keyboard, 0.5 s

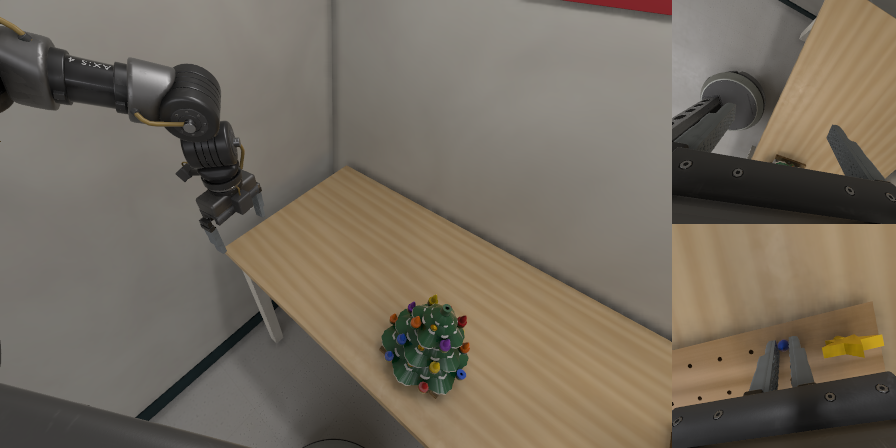R 726 779 12, -24 94 24, 70 0 72, 14. L -207 476 421, 0 100 0, 52 0 85, 110. Base. Camera 813, 0 74 67, 100 0 0

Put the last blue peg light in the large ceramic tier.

R> a1 r17 w1 x6
